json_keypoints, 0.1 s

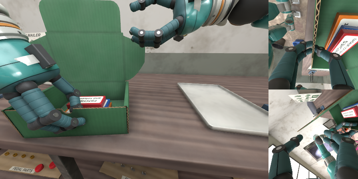R 459 -6 242, 10 99 -10, -54 -3 -84, 57, tips 0 -38 145, 12 37 146, -12 36 146. L 339 120 51, 2 -41 -91, 100 6 0, 0, tips 0 6 144, 12 -7 146, -12 -7 146. Base. Head 0 25. Camera 197 0 183, 91 0 -42, 0 -100 0
{"right": {"points": [446.8, -124.8, 253.7, 479.5, -4.8, 274.0, 437.7, -7.2, 209.1], "thumb": [0.0, -37.8, 145.2], "index": [11.5, 36.8, 146.4], "middle": [-11.5, 36.2, 146.2]}, "left": {"points": [336.4, 169.9, 159.9, 349.3, 120.7, 50.7, 329.3, 119.5, 50.7], "thumb": [0.0, 6.3, 144.0], "index": [11.5, -7.3, 145.6], "middle": [-11.5, -7.5, 145.7]}, "base": [0.0, 0.0, 0.000], "head": [0.001, 0.438]}

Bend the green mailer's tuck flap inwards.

{"right": {"points": [448.0, -123.5, 254.4, 481.0, -3.5, 274.5, 438.8, -6.1, 209.4], "thumb": [0.0, -38.1, 145.2], "index": [11.5, 37.2, 146.5], "middle": [-11.5, 36.6, 146.2]}, "left": {"points": [336.9, 170.0, 151.6, 349.3, 121.6, 42.0, 329.3, 120.4, 42.1], "thumb": [0.0, -13.9, 132.1], "index": [11.5, 11.0, 136.6], "middle": [-11.5, 10.9, 137.3]}, "base": [-0.1, 0.1, 0.000]}
